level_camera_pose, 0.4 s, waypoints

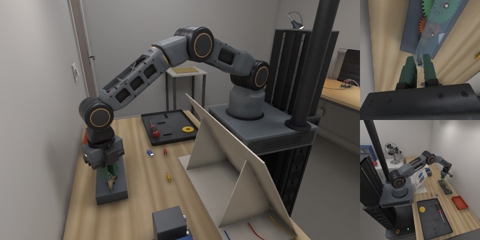R -210 399 492, 1 100 1, 67 -1 74, 16. Base. Camera 498, 0 43 90, 100 1 0
R447600373501600501567499574016 B500500500

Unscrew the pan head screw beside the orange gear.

R448600373501600501599499488016
